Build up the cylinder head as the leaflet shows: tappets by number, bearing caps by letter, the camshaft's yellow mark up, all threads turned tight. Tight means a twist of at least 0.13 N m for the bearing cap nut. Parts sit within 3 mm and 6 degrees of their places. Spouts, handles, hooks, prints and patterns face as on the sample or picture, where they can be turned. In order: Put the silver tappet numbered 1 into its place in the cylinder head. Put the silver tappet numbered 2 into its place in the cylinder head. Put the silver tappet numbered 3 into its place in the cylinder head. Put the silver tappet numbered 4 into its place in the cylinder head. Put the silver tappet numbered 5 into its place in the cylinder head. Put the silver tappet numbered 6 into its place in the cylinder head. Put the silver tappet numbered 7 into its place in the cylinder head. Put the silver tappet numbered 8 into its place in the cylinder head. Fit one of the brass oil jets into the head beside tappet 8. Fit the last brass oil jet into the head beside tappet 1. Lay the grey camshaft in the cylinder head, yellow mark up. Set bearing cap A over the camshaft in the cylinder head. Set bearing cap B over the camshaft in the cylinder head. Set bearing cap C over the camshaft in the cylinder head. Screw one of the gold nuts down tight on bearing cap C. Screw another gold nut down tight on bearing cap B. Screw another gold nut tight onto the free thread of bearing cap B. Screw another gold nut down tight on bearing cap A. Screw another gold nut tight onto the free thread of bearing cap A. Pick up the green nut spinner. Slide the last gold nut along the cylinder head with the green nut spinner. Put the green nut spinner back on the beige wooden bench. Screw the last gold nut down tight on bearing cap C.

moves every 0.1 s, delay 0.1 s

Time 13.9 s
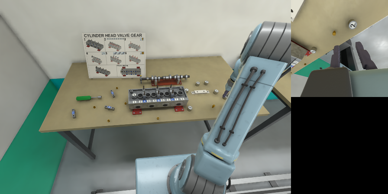C550 R616640369500600500593500463037e574538321

R512536500
R503527500
R499514500
hold
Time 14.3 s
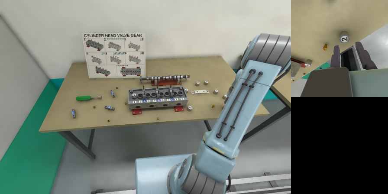C550 R623655369499600500590500457037e582547327

hold
hold
R500500500
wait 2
R499507501
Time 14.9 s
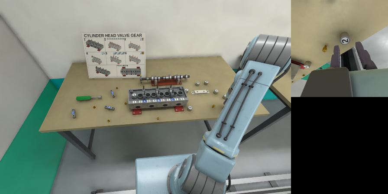C550 R623656369500600500590500457037e582547327

R499514501
R499516501
R500514500
R500508500
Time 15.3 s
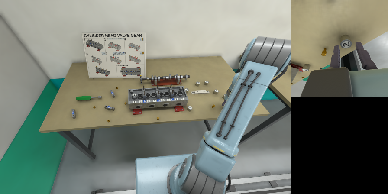C550 R622661369500600500590500457037e583550329

R501504500500499500484
R502501499
hold
hold
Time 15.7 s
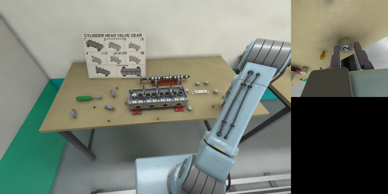C550 R623663369500600500590500457029e585551330

hold
hold
R500500500500500499490
hold
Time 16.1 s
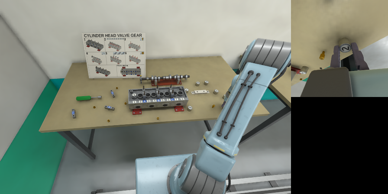C550 R623663369500600500590500457028e585551330

hold
hold
R500489500
R500475500
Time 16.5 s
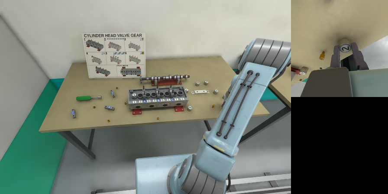C550 R623663369500600500590500457027e584551330

R498462500500501500500
R493455501500502501500
R481456502500504500500
R469462503500507500500
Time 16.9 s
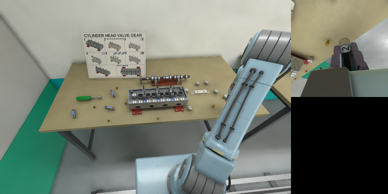C550 R620646369500600500589500455027e579543325

R459475505500509500500
R453485505500510501500
R450490506500511501500
R449491506500512500500
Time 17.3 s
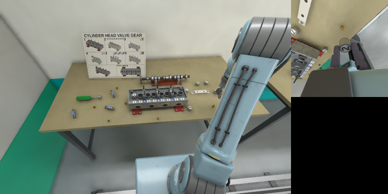C550 R601635371500600500582500443027e565534319

R449492505499511500500
R450492505499511500500
R450491506500511500500
R449491506500511500500
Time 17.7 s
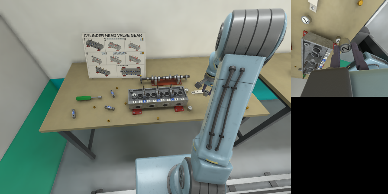C550 R579632373500600500571500429027e552530316

R450491505500511500500
R449492505500511501500
R449492506500511501500
R449491506500512500500
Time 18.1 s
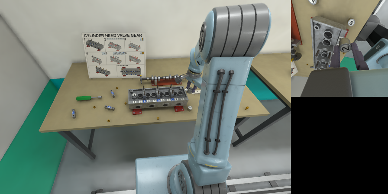C550 R557628375500600500558500418027e540527312

R449491506500512500500
R449492505500511500500
R450492505500511500500
R449491506500511501500
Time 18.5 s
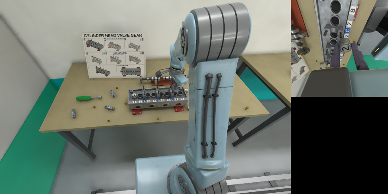C550 R534624377500600500542500409027e530527310

R449492506500511501500
R449492506500511500500
R449492505500511500500
R450494505500511500500
